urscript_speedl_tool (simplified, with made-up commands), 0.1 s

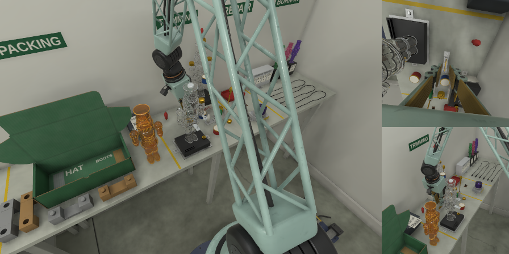R -16 646 729, 22 97 13, -50 0 87, 26. Camera 1486, 0 72 70, 100 0 0

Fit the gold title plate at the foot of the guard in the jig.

speedl(in_tool([0.015, 0.004, 0.049, 0.01, 0.00, 0.04]), a=5)
rq_move(218)
